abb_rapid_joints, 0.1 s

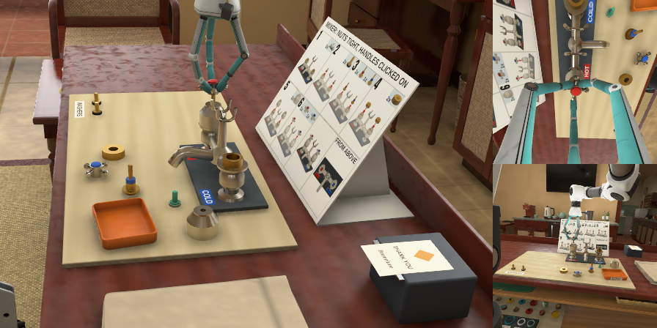R joints 68 31 -63 59 -115 93 58, 663 -202 166, 0 0 -100, -83 56 0, 26, tips 0 -9 197, 10 7 199, -34 16 199. Torso joints 434. Base. Camera 298 -1375 626, 31 83 -45, 94 -33 6
MoveAbsJ [67.8,30.7,-62.6,59.5,-114.8,92.5,57.8], vmax, fine, tool0;
g_MoveTo 26.4;
Set_thumb [0.0,-9.5,197.0];
Set_index [9.8,7.2,198.7];
Set_middle [-33.6,15.8,199.3];
Set_torso [434.3];
Set_base [0.0,0.0,0.0];

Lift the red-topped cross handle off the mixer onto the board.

MoveAbsJ [67.8,30.7,-62.6,59.4,-114.8,92.5,57.7], vmax, fine, tool0;
g_MoveTo 11.7;
Set_thumb [0.0,7.5,191.0];
Set_index [-19.3,-7.8,184.7];
Set_middle [2.0,2.2,188.2];
Set_base [-0.2,0.0,0.0];
